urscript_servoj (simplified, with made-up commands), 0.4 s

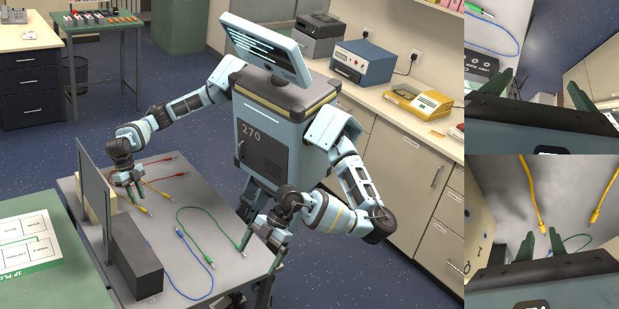R joints 59 39 -45 83 82 -88 -68, 498 -221 50, -8 46 -88, -99 -14 2, 30. L joints 50 62 -30 122 54 -87 42, 480 352 182, 51 0 -86, 0 100 0, 110. Torso joints 495. Base. Camera 1315 937 1196, -63 -55 -54, -71 70 11
right: servoj([1.0273, 0.6754, -0.7893, 1.4524, 1.4289, -1.5331, -1.1866])
right: rq_move(185)
left: servoj([0.8708, 1.0758, -0.5293, 2.1219, 0.9450, -1.5226, 0.7308])
left: rq_move(0)
set_torso([0.495])
set_base([0.000, 0.000, 0.0000])

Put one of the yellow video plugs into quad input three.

right: servoj([1.0088, 0.6403, -0.8336, 1.4336, 1.3986, -1.4713, -1.1820])
left: servoj([0.8727, 1.0765, -0.5278, 2.1232, 0.9463, -1.5236, 0.7311])
